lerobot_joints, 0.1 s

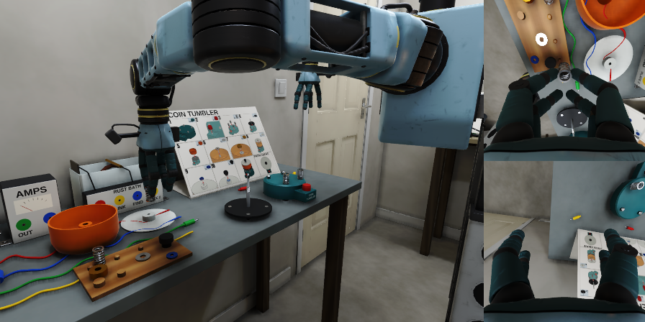R joints 109 63 -92 102 -79 102 130, 459 -296 273, 0 0 -100, 0 100 0, 112, tips 19 -66 131, 19 66 131, -19 66 131, -19 -66 131. L joints 104 72 -111 97 -87 81 3, 470 396 131, 1 0 -100, 94 -35 1, 15, tips 19 16 131, 19 -16 131, -19 -10 129, -19 10 129. Torso joints 689. Base. Camera -21 740 321, 60 -77 -23, -79 -61 -1
{"right_j1.pos": 108.5, "right_j2.pos": 62.7, "right_j3.pos": -91.9, "right_j4.pos": 102.0, "right_j5.pos": -78.5, "right_j6.pos": 102.4, "right_j7.pos": 130.4, "right_grip.pos": 100, "right_thumb_x.pos": 18.6, "right_thumb_y.pos": -65.9, "right_thumb_z.pos": 131.1, "right_index_x.pos": 18.6, "right_index_y.pos": 65.7, "right_index_z.pos": 131.2, "right_middle_x.pos": -18.6, "right_middle_y.pos": 65.7, "right_middle_z.pos": 131.2, "right_ring_x.pos": -18.6, "right_ring_y.pos": -65.7, "right_ring_z.pos": 131.2, "left_j1.pos": 104.1, "left_j2.pos": 72.3, "left_j3.pos": -111.0, "left_j4.pos": 96.7, "left_j5.pos": -87.0, "left_j6.pos": 81.3, "left_j7.pos": 3.1, "left_grip.pos": 14, "left_thumb_x.pos": 18.9, "left_thumb_y.pos": 15.9, "left_thumb_z.pos": 131.0, "left_index_x.pos": 18.6, "left_index_y.pos": -15.7, "left_index_z.pos": 130.9, "left_middle_x.pos": -18.6, "left_middle_y.pos": -9.8, "left_middle_z.pos": 129.1, "left_ring_x.pos": -18.6, "left_ring_y.pos": 10.4, "left_ring_z.pos": 129.0, "t1.pos": 688.7, "forward.pos": 0.0, "left.pos": 0.0, "turn_left.pos": 0.0}

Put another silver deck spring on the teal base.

{"right_j1.pos": 108.6, "right_j2.pos": 62.7, "right_j3.pos": -91.9, "right_j4.pos": 102.0, "right_j5.pos": -78.5, "right_j6.pos": 102.4, "right_j7.pos": 130.4, "right_grip.pos": 100, "right_thumb_x.pos": 18.6, "right_thumb_y.pos": -65.8, "right_thumb_z.pos": 131.2, "right_index_x.pos": 18.6, "right_index_y.pos": 65.7, "right_index_z.pos": 131.2, "right_middle_x.pos": -18.6, "right_middle_y.pos": 65.7, "right_middle_z.pos": 131.2, "right_ring_x.pos": -18.6, "right_ring_y.pos": -65.7, "right_ring_z.pos": 131.2, "left_j1.pos": 105.1, "left_j2.pos": 66.5, "left_j3.pos": -111.2, "left_j4.pos": 104.2, "left_j5.pos": -86.1, "left_j6.pos": 81.0, "left_j7.pos": 15.9, "left_grip.pos": 1, "left_thumb_x.pos": 18.9, "left_thumb_y.pos": 13.7, "left_thumb_z.pos": 130.1, "left_index_x.pos": 18.6, "left_index_y.pos": -12.5, "left_index_z.pos": 129.9, "left_middle_x.pos": -18.6, "left_middle_y.pos": -12.3, "left_middle_z.pos": 129.6, "left_ring_x.pos": -18.6, "left_ring_y.pos": 12.9, "left_ring_z.pos": 129.5, "t1.pos": 688.1, "forward.pos": 0.0, "left.pos": -0.1, "turn_left.pos": 0.0}
